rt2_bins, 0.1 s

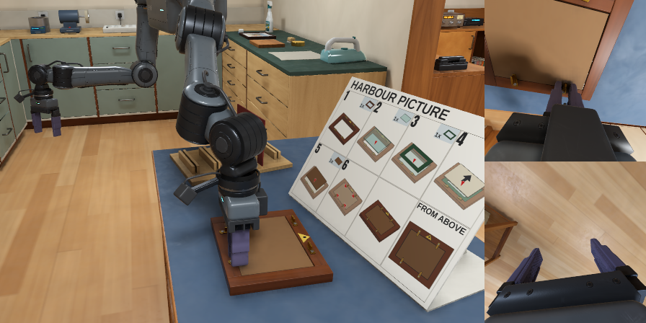R 461 -269 790, 7 9 -99, 57 -82 -3, 94. L 226 868 885, 0 0 -100, 25 97 1, 16. Base. Camera 495 1423 1319, -41 -82 -39, -89 45 0

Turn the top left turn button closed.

0 128 128 128 128 128 128 0 127 128 132 127 128 126 211 128 128 128
